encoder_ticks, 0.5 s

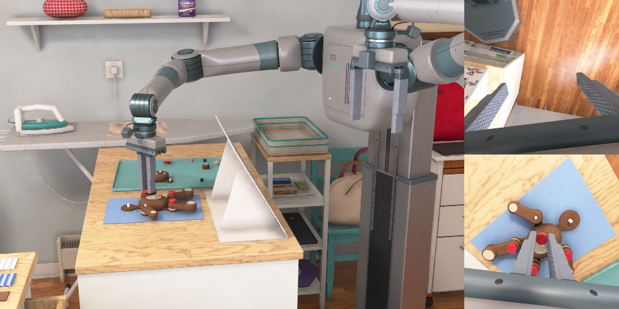R joints 84 32 -97 79 -93 78 26, 697 -220 80, 0 0 -100, 36 -93 0, 21. L joints -5 112 23 120 -62 93 -144, 407 456 398, 0 0 -100, 0 100 0, 128. Torso joints 799. Base. Camera 1360 1517 736, -46 -84 -29, -87 48 -1
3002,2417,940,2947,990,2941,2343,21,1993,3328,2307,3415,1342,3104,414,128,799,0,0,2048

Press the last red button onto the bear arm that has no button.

2987,2361,943,2874,985,2928,2325,0,1994,3327,2307,3415,1343,3104,414,128,799,0,0,2048
